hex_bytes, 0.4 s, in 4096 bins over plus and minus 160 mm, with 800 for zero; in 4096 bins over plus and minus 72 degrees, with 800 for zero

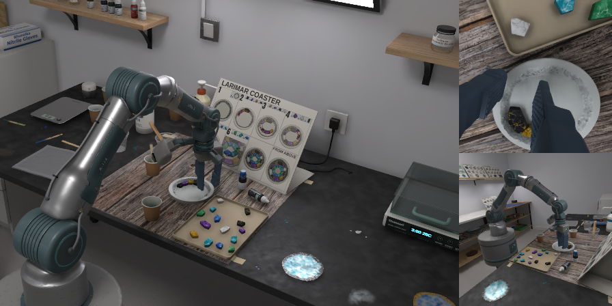R -35 993 1556, 0 100 0, -91 0 -41, 34. Base. Camera 1034, 3 49 87, 100 -5 0

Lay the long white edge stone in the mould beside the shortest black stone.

AC27E27D07907D7C249E9800800800
